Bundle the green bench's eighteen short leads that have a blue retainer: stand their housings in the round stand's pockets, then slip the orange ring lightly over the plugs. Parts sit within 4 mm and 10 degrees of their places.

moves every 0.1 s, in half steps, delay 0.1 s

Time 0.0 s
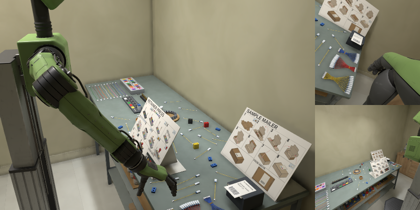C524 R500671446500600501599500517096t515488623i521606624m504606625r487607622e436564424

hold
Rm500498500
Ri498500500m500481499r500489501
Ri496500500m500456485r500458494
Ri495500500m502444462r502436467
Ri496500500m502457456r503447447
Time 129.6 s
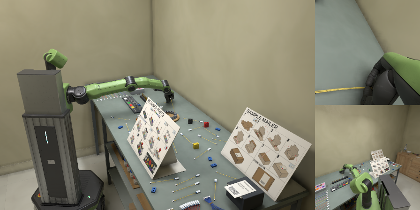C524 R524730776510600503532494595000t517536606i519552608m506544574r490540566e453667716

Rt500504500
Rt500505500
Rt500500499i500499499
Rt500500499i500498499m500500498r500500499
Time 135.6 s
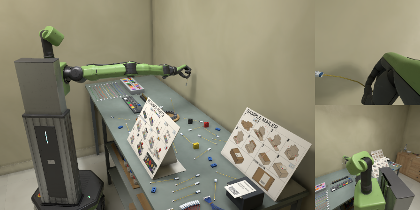C524 R564667755582557495544443570000t517539606i519551608m506544571r490540563e457636697

R493514455492534491500
R484516450489540491500
R468524442486548491500
R452530436484552497500
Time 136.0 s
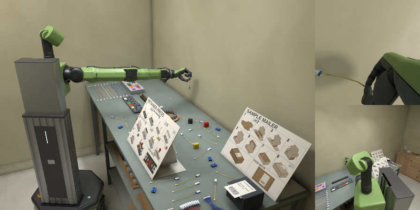C524 R563670743582549469557443560000t517539606i519551608m506544571r490540563e457643693

R439532439483552504500
R423532446483552512500
R410530451482552516500
R401528459482548522500
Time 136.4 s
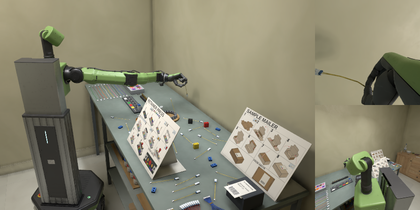C524 R552676731566545440574449544000t517539606i519551608m506544571r490540563e457651692

R396526465484544526500
R406520476487538525500
R422514482489528522500
R452506489493516512500
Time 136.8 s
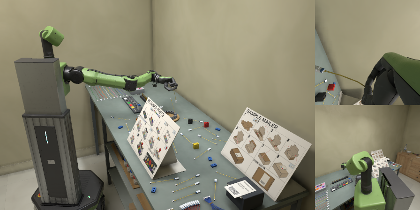C524 R528682722532544416593469519000t517539606i519551608m506544571r490540563e456659693

R481500495496508505500
R495500496
hold
hold
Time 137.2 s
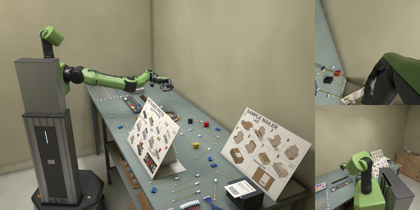C524 R522683721523543413596475513000t517539606i519551608m506544571r490540563e455660693

R505500494
R513502485496502499500
R520506470491504498500
R526508459487506497500
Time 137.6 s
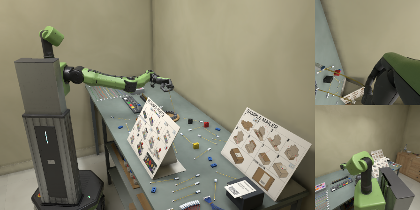C524 R523684719522542412596475512000t517539606i519551608m506544571r490540563e455660693

R528508453484506497500
R527508449484506497500
R519510456485504496500
R509510464487504497500
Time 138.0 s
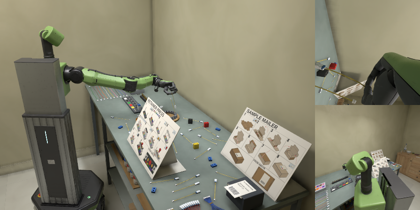C524 R528685709519532407596474511000t517539606i519551608m506544571r490540563e456659691

R499510476490504499500
R492512485492502501500
R488512493493502502500
R488510495
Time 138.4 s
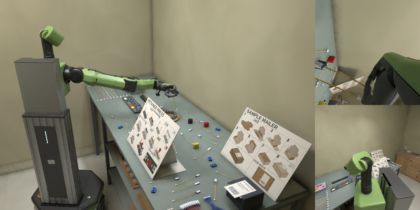C524 R529687703517524404596474510000t517539606i519551608m506544571r490540563e455660690

R491506498497500500500
R496504499
hold
hold
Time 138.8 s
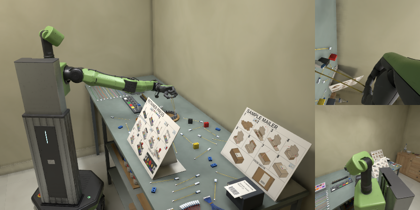C524 R527689703517521404596475511000t517539606i519551608m506544571r490540563e455660689

R497502500499500502500
R496502502497498500500
R496502502497498500500
R496502502499498502500
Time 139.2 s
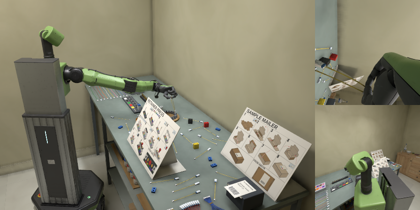C524 R527689703517520404596475512000t517539606i519551608m506544571r490540563e455661689

R499504502
R501506498
R503508497
R501508498502500501500
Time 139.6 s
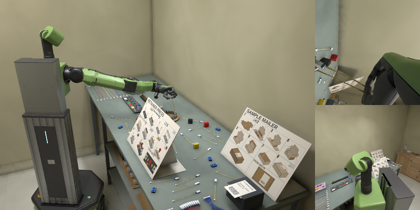C524 R527690703518520404596476513000t517539606i519551608m506544571r490540563e455661689

R497510500
R492512501
R492512501500500500500
R494510501502498501500
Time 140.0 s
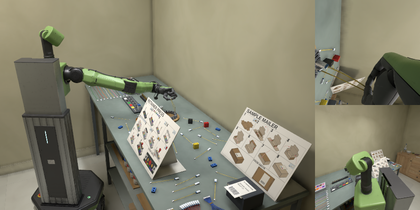C524 R526692703518521404596477513000t517539606i519551608m506544571r490540563e455662688

R499508502
R502504501
R503500503502500501500
R502500504
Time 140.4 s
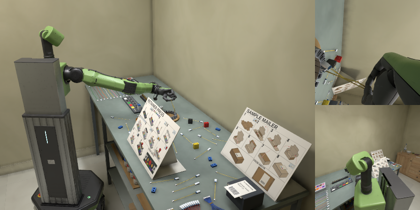C524 R526694703519522404596477514000t517539606i519551608m506544571r490540563e455663688

R500500503502500501500
hold
hold
hold
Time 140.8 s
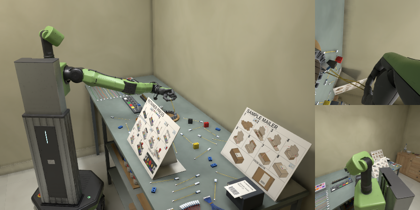C524 R526694703518523404597478513000t517539606i519551608m506544571r490540563e455663688

hold
hold
R502498501
hold
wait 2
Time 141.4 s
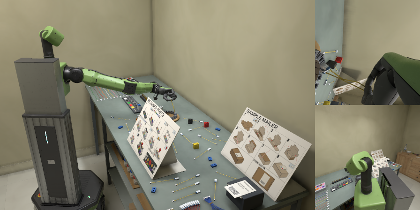C524 R526694703518523404597478513000t517539606i519551608m506544571r490540563e455663689

R498498499
R498496499498500499500
R500492497497500497500
R503488497
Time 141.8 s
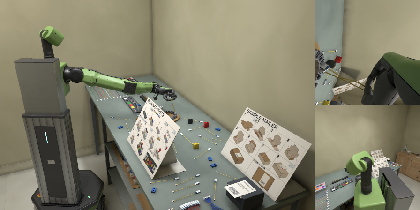C524 R526694703519522404596477514000t517539606i519551608m506544571r490540563e455663688

R503484497498502499500
R503482500498502499500
R500482500497502497500
R499486502
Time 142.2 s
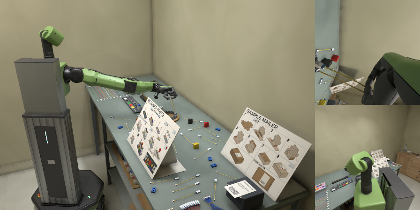C524 R527690703518520404596476513000t517539606i519551608m506544571r490540563e455661689

R497492500
R497496500
hold
hold
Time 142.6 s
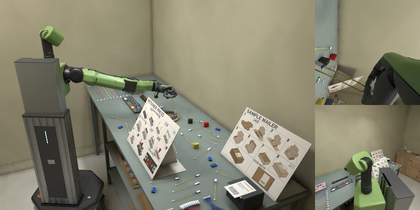C524 R527689703517519403596476512000t517539606i519551608m506544571r490540563e455660689

hold
R500502500498498499500
R501504498497496497500
R503504500500496497500
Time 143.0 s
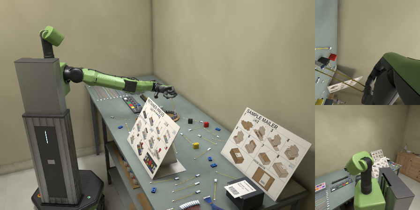C524 R527689703518519403596475513000t517539606i519551608m506544571r490540563e455660689

R503504500500496497500
R501506498
R501506498502500501500
R501508498
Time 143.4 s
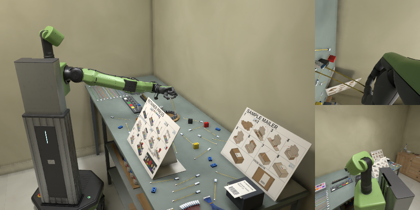C524 R527690703521518404595474516000t517539606i519551608m506544571r490540563e455660688

R501508498502498501500
R497510500
R490510502
R489512501503500500500
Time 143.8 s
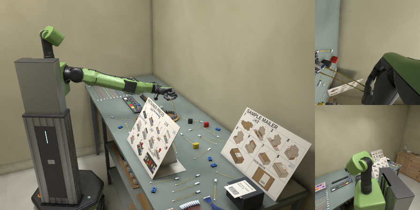C524 R527692703521519404595475516000t517539606i519551608m506544571r490540563e455661688

R493510499
R497508500
R500504503502498501500
R502502504
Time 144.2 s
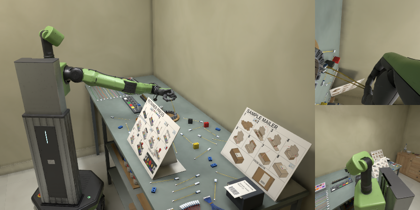C524 R526694703521520404595474516000t517539606i519551608m506544571r490540563e455662688

R503500503502500501500
R502500501502500501500
hold
hold
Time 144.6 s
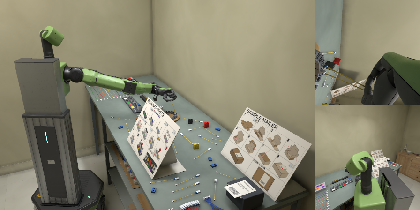C524 R527695703522522405596475516000t517539606i519551608m506544571r490540563e455662688

Rt500501500
Ri500499500
Rt500499500i500501500
Rt500498500i500502500
Rt500496500i499504500
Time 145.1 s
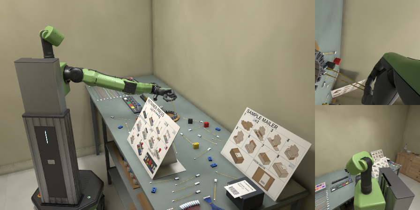C524 R526695703522522405596475516000t517539607i519551608m506544571r490540563e455662688

Rt500491500i498511500m500500501r500500501
Rt500491501i498512500m500500502r500500502
Rt500494501
Rt500498500m500500502r500500502
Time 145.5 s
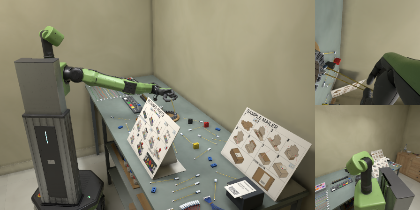C524 R526695703522522405596475516006t517531607i518560608m506544572r490540564e455662688

Rm500500502
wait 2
Ri500500499
hold
R499498502
R497498513502496501500
